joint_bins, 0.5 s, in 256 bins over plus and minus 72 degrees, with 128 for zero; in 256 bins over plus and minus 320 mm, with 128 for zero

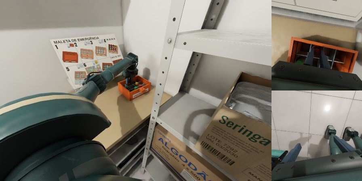R joints -58 4 8 81 -158 25 -39, -104 -301 478, -1 0 -100, -31 95 0, 110. L joints 63 54 -43 54 -132 94 -108, 528 592 912, 4 27 -96, 99 -12 1, 20. Torso joints 371. Base. Head 46 35. Camera 90 63 1315, 57 58 -58, 72 -70 0

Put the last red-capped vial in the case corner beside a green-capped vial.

128 128 128 128 128 128 128 255 128 128 128 129 128 128 128 81 128 128 128 128 128 128
